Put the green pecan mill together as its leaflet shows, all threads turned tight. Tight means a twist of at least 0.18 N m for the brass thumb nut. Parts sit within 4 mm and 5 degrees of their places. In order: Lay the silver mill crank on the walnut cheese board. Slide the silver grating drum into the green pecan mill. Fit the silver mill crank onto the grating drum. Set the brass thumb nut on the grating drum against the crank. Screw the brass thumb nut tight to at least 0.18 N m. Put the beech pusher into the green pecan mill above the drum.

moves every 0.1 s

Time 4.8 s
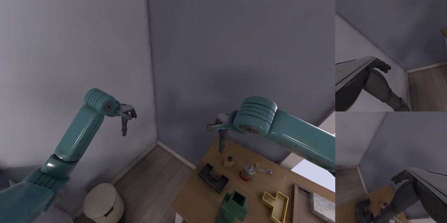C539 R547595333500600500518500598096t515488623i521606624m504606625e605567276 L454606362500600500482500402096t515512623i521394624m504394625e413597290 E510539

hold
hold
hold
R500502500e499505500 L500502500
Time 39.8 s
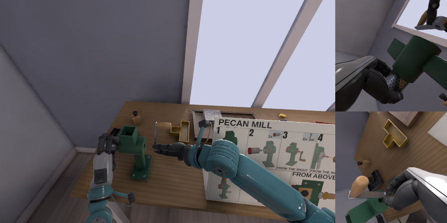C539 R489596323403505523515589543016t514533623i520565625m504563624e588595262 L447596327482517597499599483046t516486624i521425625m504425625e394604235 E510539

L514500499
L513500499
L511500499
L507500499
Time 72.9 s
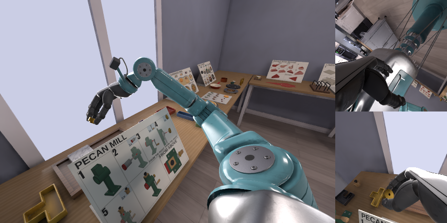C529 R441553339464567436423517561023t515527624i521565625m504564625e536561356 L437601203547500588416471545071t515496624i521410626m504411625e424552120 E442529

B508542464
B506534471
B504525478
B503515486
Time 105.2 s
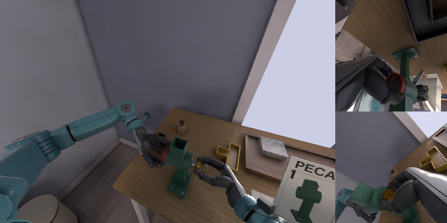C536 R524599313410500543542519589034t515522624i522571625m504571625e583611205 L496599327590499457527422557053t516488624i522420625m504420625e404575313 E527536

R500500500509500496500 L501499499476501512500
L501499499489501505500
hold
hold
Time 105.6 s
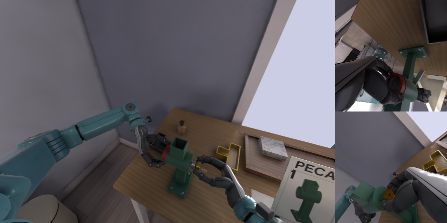C536 R524598313410500543543513589034t515522624i522571625m504571625e583611205 L496599327590499457532434568053t516488624i522420625m504420625e409577315 E527536

Rt500501500m500498500
Rt500505500i500496500m500495500
Rm500495500
Rt500505500m500496500
Rt500501500i499501500m500499500
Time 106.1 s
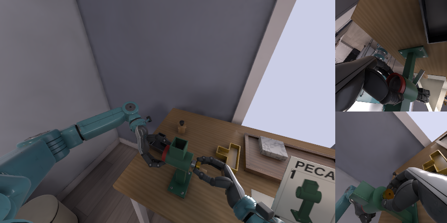C536 R524598313410500543543513589026t515525625i522567625m504566625e583611205 L496599327590499457532434568053t516488624i522420625m504420625e409577315 E527536

Rt501507498i499497499m500498499
Rt501514496i499493498m500496498
Rt502518495i500490498m501495498
Ri500491498
R501500500497500502500i500490498m500495499 L502500500508500497500
R501500500493500504500m500496499e500500502 L502500500520500491500
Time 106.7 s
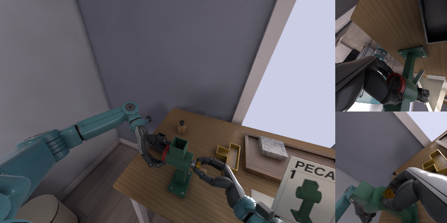C536 R524598313410500543543515589022t515528624i521566625m504564625e583611205 L496599327590500457531431565053t516488624i522420625m504420625e408577315 E527536

R501500501488500506500t502515496i499492498 L501499500532500485500
R501500501484500507500t502513497i499493498m500497499 L501499500541500481500
R501500501482500508500t502512497i499494498m500498499 L501499500545500479500
R501501501481500508500t502511497i500495498 L501499500546500479500t499477496
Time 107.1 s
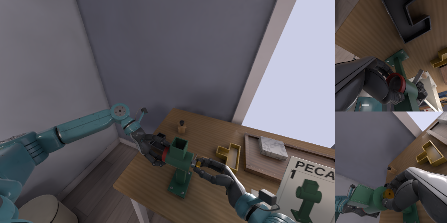C536 R524598313410500543540538584023t514527624i521566625m504564625e582611207 L496598327590499457508402518053t517488624i521420625m504420625e396573308 E527536

R501501501481500508500t502510498i500496499 L501499500547500478500
R501501501481501509500e501499512 L501499500547500478500
R501501501482501508500t502511497 L501499500546499478500
R501501501482500508500 L502499499545500479500t498478496
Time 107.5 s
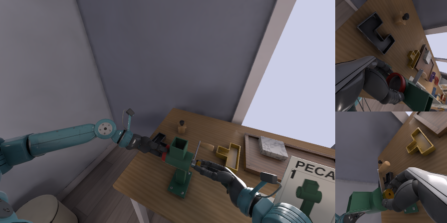C536 R524598313410500544534563570023t514526624i521566625m504564625e582611211 L496598327590500456476415452053t517487624i521420625m504420625e385568298 E527536

R501501501482500508500 L502499499544500479500
R501501501483500508500 L502499499543500479500
R502501500483500507500t503513497i499495499 L502500499542499479500
R502501501483500507500 L501500499542499479500
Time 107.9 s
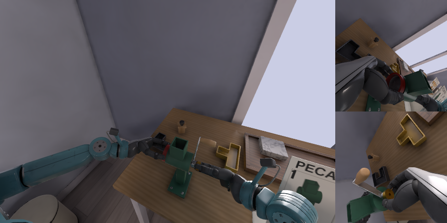C536 R524598313410500543525582551023t514527624i521566625m504564624e582610217 L496597327590501456458470414053t516487624i521420625m504420625e387587282 E527536

R502501501484500508500 L501501499541499480500
R502501501485500507500 L501501499537500481500
R501502501487500505500 L501501499530500484500
R501502501493500503500 L502500499517500491500t498478497i499513499
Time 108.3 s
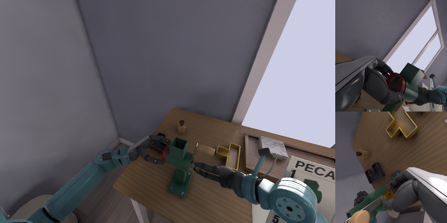C536 R524598313410500543516593533023t514527624i521566625m504564625e582608222 L496598326590501457459529414053t516487624i521420625m504420625e408610264 E527536

hold
Rt504512498
hold
Rt502507499i500497499m500499500
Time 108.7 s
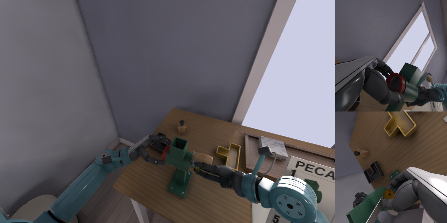C536 R524598313410500543515594531023t515526624i521566625m504564625e582608223 L496597326590501457460534415053t515488624i521420626m504420625e410611264 E527536

R502501501501500499500t500502499i500499500m500499500 L502501500497501500500
R501501501503500498500t499500499i500501500m500501500 L502501500492501503500e489494504
R501501501506500497500t500499500i500502500m500502500 L502501500483501507500
R500501500510500496500t500499500i500503500m500503500 L502501500474500511500
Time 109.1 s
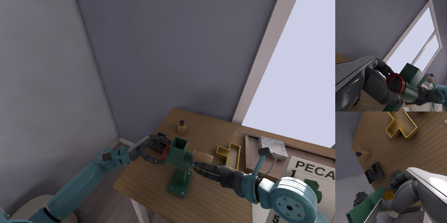C536 R524598314410500543517592535026t514524624i521566625m504564625e582608222 L496597326590501457458522412053t513488624i522421626m504420625e405608266 E527536

R500501500513500494500t500498500i500503500m500503500 L502501500465500516500t502478497i499512498e450456531
R500500500515500493500m500503500 L502501500460500518500
R500500500516500493500t499499499 L502501499457500519500e456421561
R500500500517500492500i500501500 L502501499456501520500
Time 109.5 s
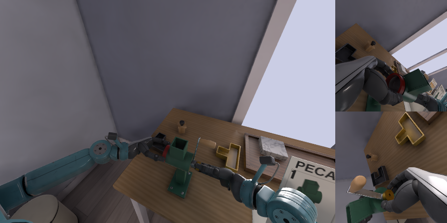C536 R524599313410500543526580554032t514522624i521569625m504568625e582610216 L496597327590500456459464416053t512488624i522421625m504420625e385584284 E527536

R501499500517500492500 L501501499455500521500t504478497
R501499499518500492500m500502500 L501501499454499522500
R500500499518500492500t500501500 L501501499453499523500
R500500499518500492500t501501500 L501501500453500523500
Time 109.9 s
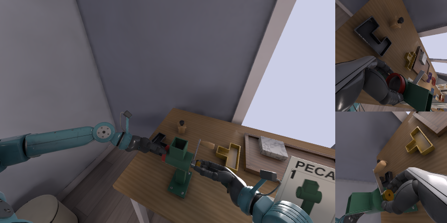C536 R524598313410501543535560572033t514522624i521570625m504570625e581611211 L496598327590499457480411459053t514488624i522421625m504420625e385567300 E527536

R500500500518500493500i500501500m500501500e503500489 L501501500454500522500
R500500500517500493500 L501500500454501522500t503477496
R500500500517500492500m500501500 L501500499454501522500
R500500499517500492500t501500500 L501500499455501521500
